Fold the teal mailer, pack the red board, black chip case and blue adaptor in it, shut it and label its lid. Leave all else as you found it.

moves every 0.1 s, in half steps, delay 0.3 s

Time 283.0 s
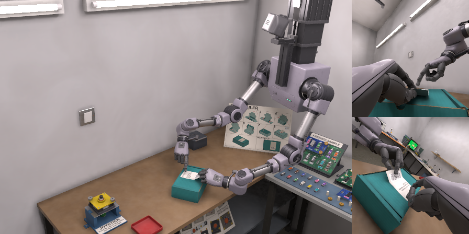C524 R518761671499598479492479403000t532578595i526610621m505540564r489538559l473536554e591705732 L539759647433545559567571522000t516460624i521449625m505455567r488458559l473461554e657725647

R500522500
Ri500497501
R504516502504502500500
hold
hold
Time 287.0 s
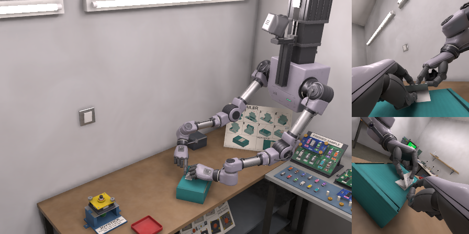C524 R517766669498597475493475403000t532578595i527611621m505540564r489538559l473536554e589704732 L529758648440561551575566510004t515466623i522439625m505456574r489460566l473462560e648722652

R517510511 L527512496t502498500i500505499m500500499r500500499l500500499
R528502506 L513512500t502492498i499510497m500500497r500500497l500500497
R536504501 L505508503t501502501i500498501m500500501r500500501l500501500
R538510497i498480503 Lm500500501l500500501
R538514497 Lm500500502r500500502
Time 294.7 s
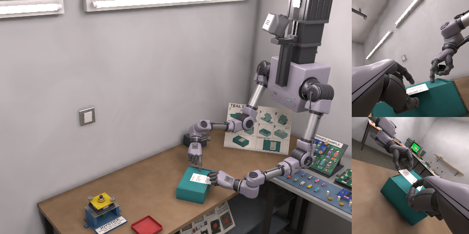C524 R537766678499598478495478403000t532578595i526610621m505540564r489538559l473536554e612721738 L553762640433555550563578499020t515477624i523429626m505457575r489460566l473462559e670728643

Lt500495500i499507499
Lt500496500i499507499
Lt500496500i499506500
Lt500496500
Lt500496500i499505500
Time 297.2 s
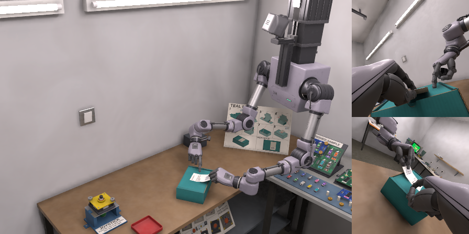C524 R537766678499598478495478403000t532578595i527611621m505540564r489538559l473536554e612721738 L552757640433555550563578499000t515461624i521450625m505456564r488459557l472460552e670728644

Ri499494502 L500490500t501492498i499506498r500500501
L503496499t501491497i499506498m500499499r500499499
Lt502489496i500507497m500499498l500500499
Lt502488496i499508497m500499498r500499498
R502508501 L497494501499500497500t503482493i499514493r500500499
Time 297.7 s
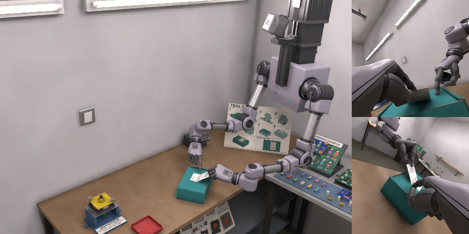C524 R537766678499598478495478403000t532578595i527611621m505540564r489538559l473536554e612721738 L551753641433555550563578499000t514462624i520452625m505456566r488458558l472460553e670728645

R502512501 L489486503497500489500t503478491i498517492m500500499
R501514503 L481480506494500481500t503477491i498519490
R501512503504498500500i499493503 L477474506493500476500i498520490l500499499
L475474505491500475500
Ri499491503 L474476507491500475500t504478491r500499500
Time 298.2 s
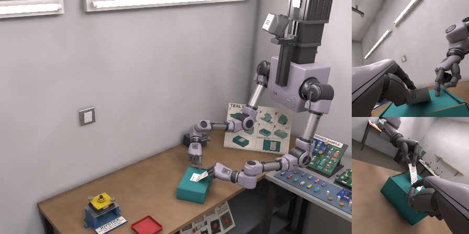C524 R537766678499597477495477403000t532578595i527611621m505540564r489538559l473536554e612721738 L549751642436559549567574498000t514460624i521452625m505455564r488458556l472460552e669728646

Ri499491503 L474478507492500473500
Ri499491503 L472478506492500473500
Ri499491503 L478488507493500478500t504484494i498517492m500500499
R504512502i499491503 L491496504496500491500t506487495i499515493r500500499
Ri499490503 Lt505500501i500499500m500500501r500501501l500501501
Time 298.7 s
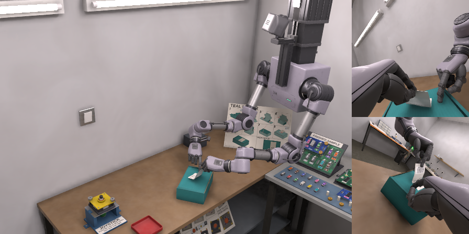C524 R537766677499597477496477403000t532578595i527611621m505540564r489538559l473536554e611721738 L543745643453576544583556493000t513457623i520452625m505455563r488457556l472459551e658727654

Lm500501504r500502504l500502503
Lm500501506r500502505l501502504
L502500501t506494498i500504498m500501503r500501502l500501502
L502496501m500500499r500499499l500499499
Ri499490504 L502492501
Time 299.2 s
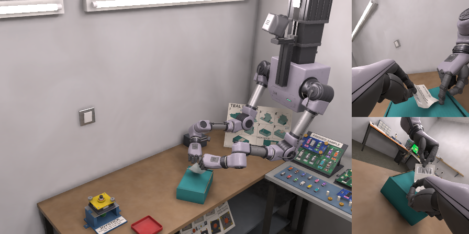C524 R537766677499597477496477403000t532578595i527611621m505540564r489538559l473536554e611721738 L541744644458580542586550491000t510455623i520456623m505456564r488458557l472460552e653725657

L502490501m500500497r500499497l500499498
L500490500
L500490500m500499498l500499499
L500490500
L499492502
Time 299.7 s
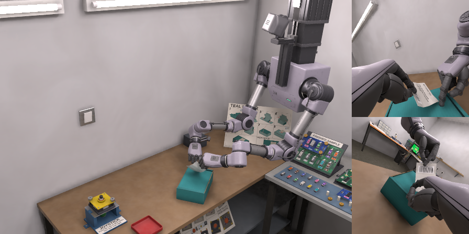C524 R537766677499597477496477403000t532578595i527611621m505540564r489538559l473536554e611721738 L541742644458580542586550491000t510454622i520456623m505456565r488458557l472460552e653725657

L499490502
Ri499490503 L502490501
L500492500
L500492500
L500490500
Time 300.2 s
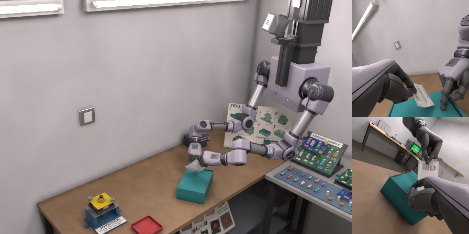C524 R537766677499597477496477403000t532578595i526611621m505540564r489538559l473536554e611721738 L540740644458580542586550491000t510454622i520456623m505455563r488458556l472459551e652725657

L499492502
L499494502
hold
Ri499490503
L502500501
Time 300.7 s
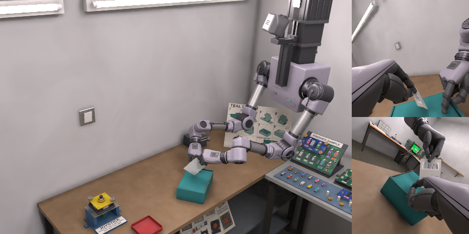C524 R537766677499597477496476403000t532578595i526610621m505540564r489538559l473536554e611721738 L540737644458580542586550491000t510454622i520456623m505455563r488458556l472459551e651724657

hold
R503508504 L502498501
R503498504e503486495 L502488501e500486500
R503484504i499490503e502470496 L500474500e500470500
R501466503e502460496 L500460500e499460502
R500450500i500499500e502458496 L500450500e497458501
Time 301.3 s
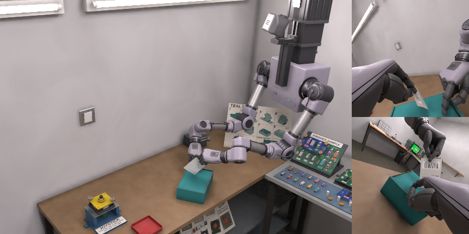C524 R537766677499597477496477403000t532578595i526610621m505540564r489538559l473536554e611721738 L540737644458580542586550491000t510454622i520456623m505455563r488458556l472459551e651724657

R501450498i501507498e502458496 L500450500e497458501
R500456500i501509497e501458498 L500456500e499458502
R500462500e500458500 L500462500e500458500
R500460500e500458500 L500460500e500458500
R500458500e500458500 L500460500e500458500
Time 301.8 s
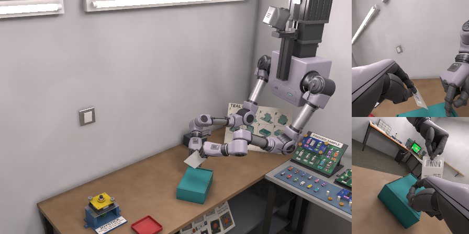C524 R538758678499598479496479402000t532578595i526602624m505540564r489538559l473536554e612711737 L540727644458580542586550491000t510454622i520456623m505455563r488458556l472459551e651714657

R500460500e500460500 L500462500e500458500
R500460500e500460500 L500462500e500460500
R500460500e500460500 L500460500e500460500
R498464499e499460502 L500464500e500460500
R500472500e499460502 L500472500e503460499
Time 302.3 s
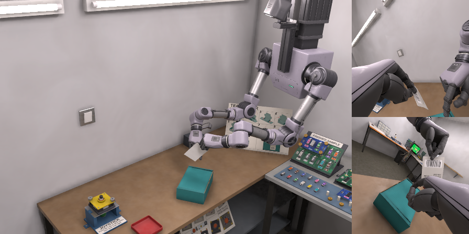C524 R538745678499598479496479402000t532578595i526610621m505540564r489538559l473536554e612699737 L540714644458580542586550491000t510454622i520456623m505455563r488458556l472459551e651703657

Re499476502 L500488500e503476499
hold
hold
hold
hold
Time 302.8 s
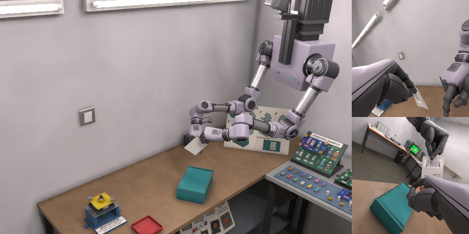C524 R538737678499598479496479402000t532578595i526610621m505540564r489538559l473536554e612689737 L540706644458580542586550491000t510454622i520456623m505455563r488458556l472459551e651693657

R500498500 B500500501
B502493507
B508479520
B513465533
B516459539
L500500500 B515460537
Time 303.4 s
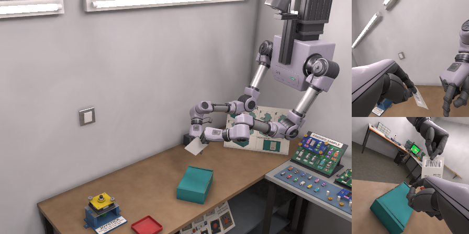C524 R538737677499598479496479402000t532578595i526610621m505540564r489538559l473536554e611690738 L540706644458580542586550492000t510454622i520456623m505455563r488458556l472459551e651693658

B512469529
B506485514
hold
hold
hold
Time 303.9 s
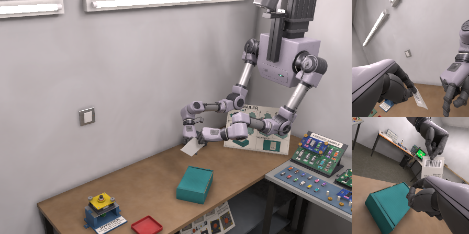C524 R528737676502598480509480403000t532578595i526610621m505540564r489538559l473536554e594690744 L535706643452580536586550503000t510454622i520456623m505455563r488458556l472459551e644693670

hold
hold
R496536507498510499500 L504516500512492502500
R492570516496522500500 L509534500525482504500
R493586521496526500500 L514544503529478504500i500506498m500500499r500499499l500500499
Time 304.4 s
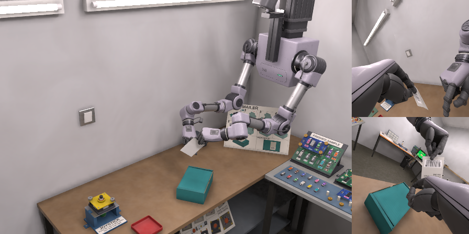C524 R529737675502598480510479403000t532578595i526610621m505540564r489538559l473536554e593690744 L536706642452580536587550504000t510454622i520456623m505455563r488458556l472459551e644693670

R492578519496524500500 L512538502528480503500i500505498
R494548511497516501500 L509538500528480503500
R500516504499506502500 L511540501528480503500t505503502i500496502m500501503r500501502l500501502
L511540501529480504500m500501506r500502505l501502504
L510538503529480504500m500501507r500503506l501502506
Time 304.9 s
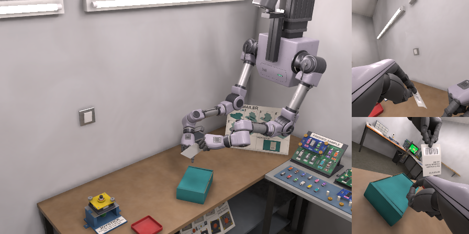C524 R526753678499597476493476403000t532578595i526610621m505540564r489538559l473536554e595692749 L538714643445571544583549526000t510454622i520456623m505455563r488457556l472459551e650696673

L510538503529478504500t505503501i500494502m500500506r500502506l500502505
L512540504528478503500m500500505r500501505l500501504
L512540504528480503500
L512540504529480504500m500500503r500500502l500500502
L510540503529478504500t504488497i499512495m500500498r500500498l500499499
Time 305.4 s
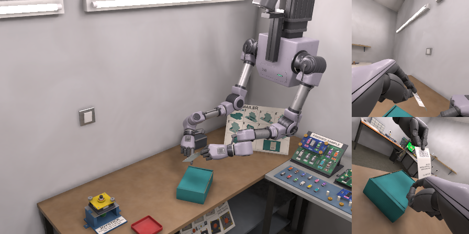C524 R526755679498597476491476403000t532578595i526610621m505540564r489538559l473536554e596693749 L540724643433555550574541554000t510456623i520455624m505457570r489460562l473462556e657698677

L510540503528480503500m500500497r500500497l500500497
L512540504528480503500
L512538504528480503500m500500497r500500497l500500498
L511540506529480504500t504488496m500500497r500500497l500500498
L509536505528480503500m500500497l500500498
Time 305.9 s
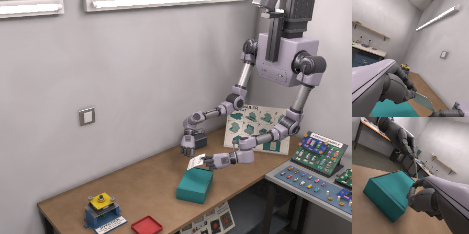C524 R526755679498597476491476403000t532578595i526610621m505540564r489538559l473536554e596693749 L542734644422539549560525576000t512459625i520453625m505456571r489460563l473462557e661699680

L505522503517488502500t504489496i499510496m500500497r500499497l500499498
hold
L499500497m500500497r500499498l500499498
Lt504499500i500497501m500499498r500499499l500499498
R501502503 Li500496501m500500502r500500502l500500501
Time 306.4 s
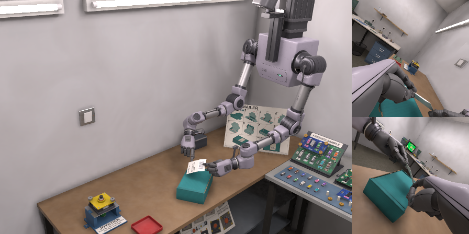C524 R526755679498597476491476403000t532578595i526610621m505540564r489538559l473536554e596693749 L545743645413526542545506589000t511459624i520454624m505456567r489460559l473462554e663700682

R505504521 Lm500500506r500501505l500501504
R510506537 L500500500498500499500t505488496i499510495
R509506530 L499500502487504500500m500499500r500499500l500499500
L500500500477508501500
L498498495472508501500t504498500i500495502m500500497
